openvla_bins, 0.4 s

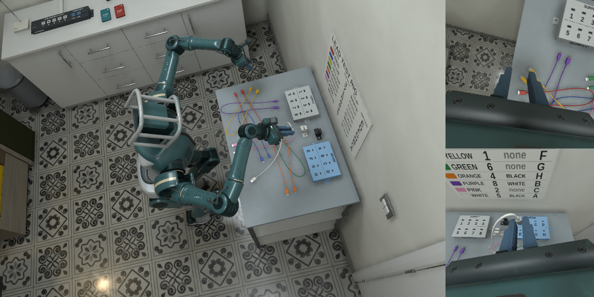R 285 -73 1488, 89 -3 45, 31 76 -57, 11. L 140 -436 1838, 57 24 78, 20 89 -42, 29. Base. Camera 1699, -16 -38 -91

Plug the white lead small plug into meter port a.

141 145 212 142 118 142 1 128 128 128 128 128 128 68 128 128 128
